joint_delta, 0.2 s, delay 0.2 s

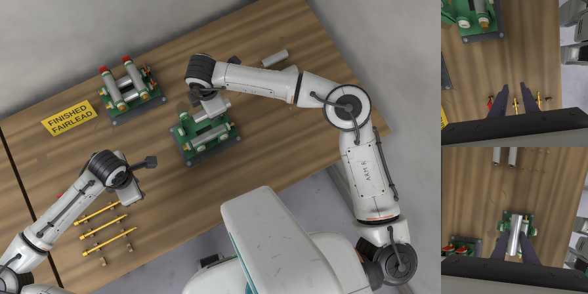R joints 108 5 -109 67 -69 85 -41, 525 -25 150, 1 -6 -100, -99 -15 0, 29. L joints 93 57 -93 117 94 -89 -22, 392 239 91, -5 -1 -100, -99 -15 5, 33. Torso joints 375. Base. Camera 187 57 1128, 23 -7 -97, -32 -95 -1

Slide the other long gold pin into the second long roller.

R464436495436487489503471 L479693506557496484365500
